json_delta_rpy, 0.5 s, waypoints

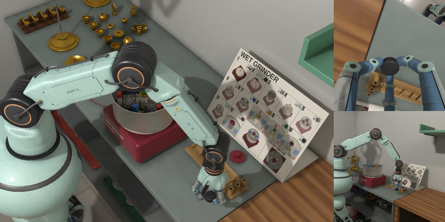R 367 -419 66, 0 0 -100, 10 99 0, 30, tips 0 -22 146, 21 12 146, -20 12 146. Base. Camera -258 -1009 1365, 41 55 -73, 80 -60 0

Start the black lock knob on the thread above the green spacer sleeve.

{"arm": {"position": {"x": 8.3, "y": 144.4, "z": 128.6}, "rotation": {"roll": 0.2, "pitch": 0.3, "yaw": 27.4}, "grip": 0.11, "thumb": {"thumb_x": 0.0, "thumb_y": 10.9, "thumb_z": -4.6}, "index": {"index_x": -15.5, "index_y": -8.7, "index_z": -7.5}, "middle": {"middle_x": 15.2, "middle_y": -9.0, "middle_z": -7.5}}}
